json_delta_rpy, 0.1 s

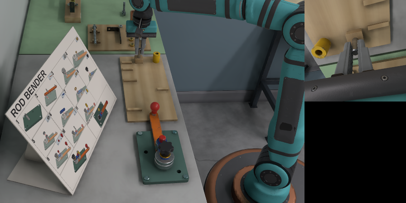R 648 -231 61, 0 0 -100, 97 25 0, 11. Camera 517 1015 899, 4 -75 -66, -99 -12 9

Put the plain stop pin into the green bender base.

{"arm": {"position": {"x": 0.0, "y": 0.2, "z": 8.9}, "grip": 0.00}}
